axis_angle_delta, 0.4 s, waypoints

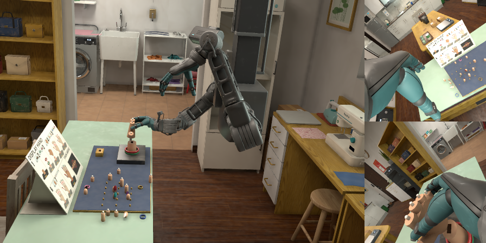R 523 -156 205, 97 2 -25, 2 -100 0, 94, tips 15 -10 124, 22 99 125, 4 99 126, -13 95 122. L 338 408 562, 0 0 -100, -100 0 0, 96, tips 15 12 123, 21 -106 124, 4 -106 125, -13 -107 122. Base. Camera 455 1817 980, -9 -93 -35, -99 7 7

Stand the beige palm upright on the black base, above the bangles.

right position: -0.1 -0.3 -0.8; rotation: 0.16 0.96 0.23 2.8; gripper: 7.8; thumb: 0.1 3.3 0.4; index: -0.2 -2.1 0.2; middle: 0.1 -1.0 0.0; ring: 0.1 -0.3 0.0
left position: 0.0 0.0 0.0
base: 0.0 0.0 0.0
